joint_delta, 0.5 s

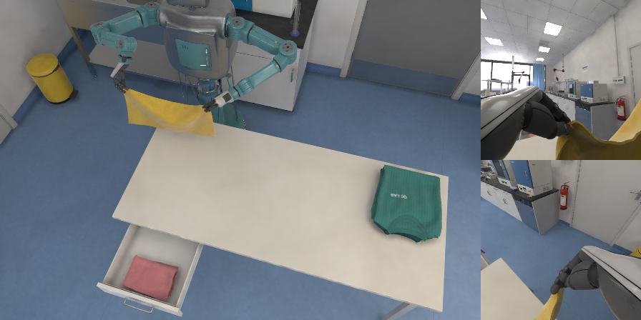R joints 102 40 -74 105 67 -104 147, 554 -187 1191, 43 43 -79, 27 -90 -35, 0, tips 1 59 118, 19 31 117, 11 59 128. L joints 88 78 -94 118 123 1 3, 515 214 1140, 30 -78 -55, -87 1 -49, 0, tips 13 -38 125, 22 -49 125, 3 -50 126. Torso joints 348. Base. Camera 1643 779 2678, -49 -17 -85, -29 96 -3

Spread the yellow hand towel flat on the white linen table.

R489576527498544533428500t517522489i499497498m494480490 L520446581395562371532500t507461480i496524487m502513492 B500500500
